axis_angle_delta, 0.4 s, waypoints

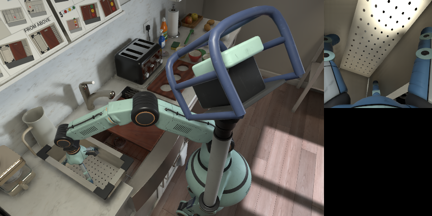R 525 349 353, -1 -1 -100, 2 100 -1, 142, tips 0 -92 137, 92 44 136, -92 43 137. Base. Camera -62 602 1299, 34 -60 -73, -88 -48 -1

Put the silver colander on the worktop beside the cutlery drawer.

position: -1.4 8.6 -1.0; rotation: 0.20 -0.72 0.67 0.4; thumb: 0.0 -4.1 -4.1; index: 0.4 3.2 -2.7; middle: -0.4 3.2 -2.7
